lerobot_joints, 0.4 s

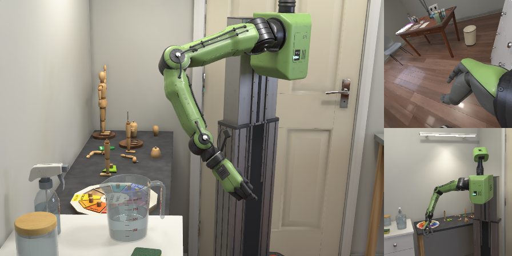R joints -53 73 92 17 131, 308 -410 73, 18 74 -65, 84 -46 -29, 21, tips 15 21 124, 15 73 125, 6 43 74, -10 40 66. Torso joints 788. Base. Camera 1262 -1431 651, -75 61 -26, 63 78 2
{"j1.pos": -52.6, "j2.pos": 73.3, "j3.pos": 92.1, "j4.pos": 17.0, "j5.pos": 131.2, "grip.pos": 22, "thumb_x.pos": 15.1, "thumb_y.pos": 21.5, "thumb_z.pos": 124.3, "index_x.pos": 15.1, "index_y.pos": 72.6, "index_z.pos": 125.4, "middle_x.pos": 6.1, "middle_y.pos": 43.0, "middle_z.pos": 74.4, "ring_x.pos": -9.8, "ring_y.pos": 40.4, "ring_z.pos": 65.8, "t1.pos": 788.1, "forward.pos": 0.0, "left.pos": 0.0, "turn_left.pos": 0.0}

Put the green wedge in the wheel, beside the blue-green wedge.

{"j1.pos": -52.6, "j2.pos": 73.2, "j3.pos": 91.9, "j4.pos": 17.3, "j5.pos": 131.1, "grip.pos": 22, "thumb_x.pos": 14.9, "thumb_y.pos": 21.2, "thumb_z.pos": 124.3, "index_x.pos": 15.0, "index_y.pos": 71.8, "index_z.pos": 125.4, "middle_x.pos": 5.8, "middle_y.pos": 43.7, "middle_z.pos": 73.8, "ring_x.pos": -9.9, "ring_y.pos": 41.1, "ring_z.pos": 65.1, "t1.pos": 788.1, "forward.pos": 0.0, "left.pos": 0.0, "turn_left.pos": -10.0}
